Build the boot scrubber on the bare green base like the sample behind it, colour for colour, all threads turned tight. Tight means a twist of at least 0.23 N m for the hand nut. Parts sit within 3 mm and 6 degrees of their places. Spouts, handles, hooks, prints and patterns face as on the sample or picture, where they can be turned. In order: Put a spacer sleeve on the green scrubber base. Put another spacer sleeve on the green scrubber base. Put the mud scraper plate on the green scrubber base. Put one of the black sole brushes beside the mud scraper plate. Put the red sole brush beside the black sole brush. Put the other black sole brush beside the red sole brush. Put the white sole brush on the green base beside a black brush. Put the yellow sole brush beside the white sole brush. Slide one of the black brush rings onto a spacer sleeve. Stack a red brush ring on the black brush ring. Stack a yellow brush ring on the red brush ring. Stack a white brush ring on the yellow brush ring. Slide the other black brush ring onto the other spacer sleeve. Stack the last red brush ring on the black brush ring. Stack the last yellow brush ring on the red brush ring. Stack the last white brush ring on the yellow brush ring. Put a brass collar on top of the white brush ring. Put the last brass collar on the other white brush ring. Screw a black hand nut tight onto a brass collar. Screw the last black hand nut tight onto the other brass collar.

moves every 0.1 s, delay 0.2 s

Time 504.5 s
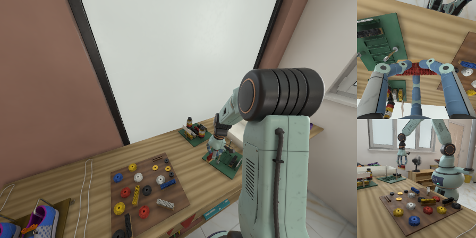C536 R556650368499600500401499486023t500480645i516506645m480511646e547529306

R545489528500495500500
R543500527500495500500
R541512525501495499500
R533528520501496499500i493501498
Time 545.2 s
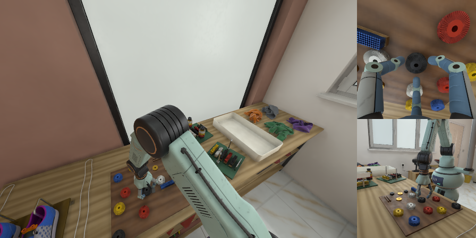C536 R453688334500600500404500472056t500464646i531518646m469518646e490552306

Rt500502499i497499499m503498499
Rt500505498i492495497m508495497
Rt500508497i487492495m514492495
Ri488493496
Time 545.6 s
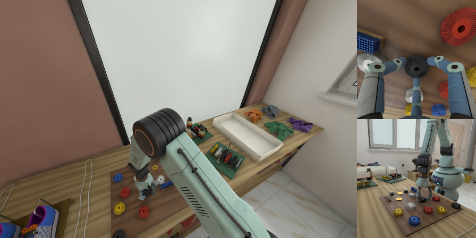C536 R453691334500600500404500472051t500468647i529517647m471517647e488554307

R501498500
R502489501m511494497
R505478503
R517471510
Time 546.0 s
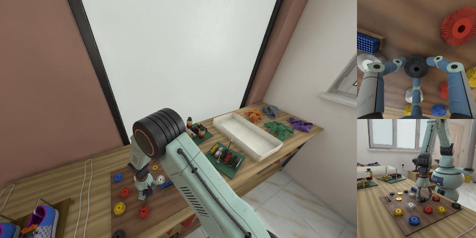C536 R453691334500600500404500472048t500468646i528515646m473516646e489554307

R530469517
R539473523
R543479525
R545485525
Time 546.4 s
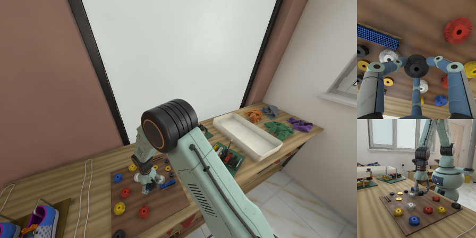C536 R460680338499600500404499472048t500468646i528515646m473516646e497545306

R547487526
R547489527
R547489527
R547489527
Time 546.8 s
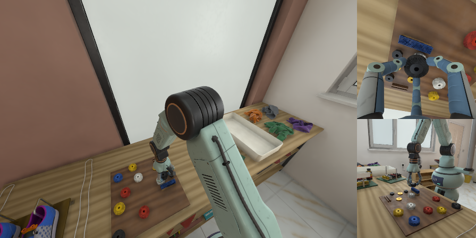C536 R480672349499600500404499472048t500468646i528515646m473516646e510539309

R547489527
R546489526
R547488527i488495497m512494496
R547489527
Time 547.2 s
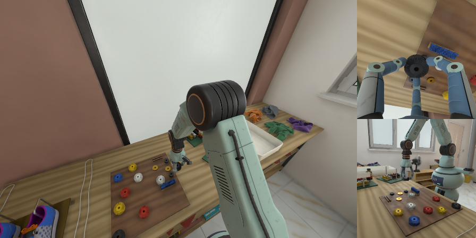C536 R501667361499600500404499472048t500468646i528515646m473516646e522537312

R547489527
R547489527
R546489527
R547489527500500500500
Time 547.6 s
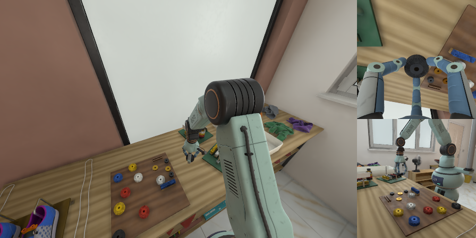C536 R522662373499600500404500472048t500468646i528516646m473516646e532536315

R547489526
R547489527
R546490527500500499500
R546490526
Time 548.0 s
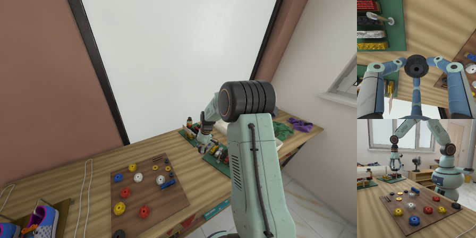C536 R542657385499600500404499472048t500468646i528516646m473516646e542539319

R547489527
R547489527
R547490527
R546490527
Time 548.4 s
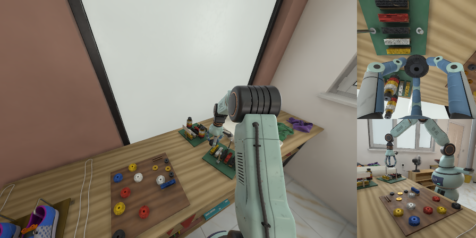C536 R563652396500600500404500472048t500468646i528516646m473516646e551544324

R546491526
R546494526
R541498523
R527507515
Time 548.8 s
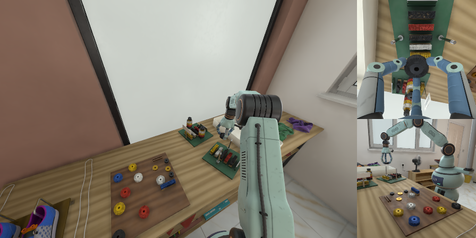C536 R584648408500600499404500472048t500468646i528516646m473516646e562554331

R511513507
R502510502
hold
R500500500
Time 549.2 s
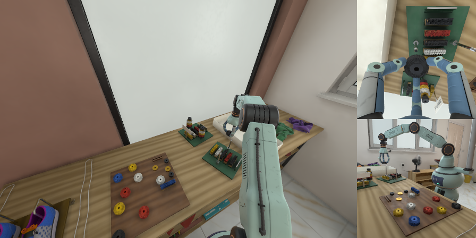C536 R596650415500600499404500472048t500468646i528516646m473516646e568565336

hold
hold
hold
R505504494
R510509490
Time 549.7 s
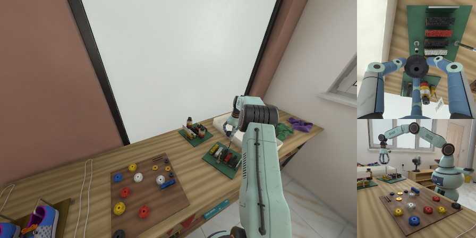C536 R596651415500600500404500472048t500468646i528516646m473516646e569565336

R511512490
R508512493
R503507497
R501503499
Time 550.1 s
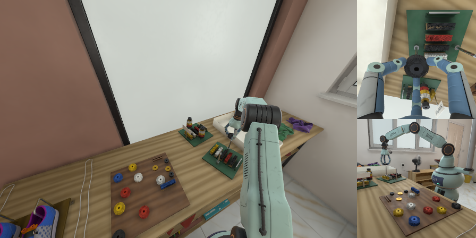C536 R599654412500600500404500472048t500468646i528516646m473516646e570564335

hold
Ri487496496m512495496
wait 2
R499500500
R499502500
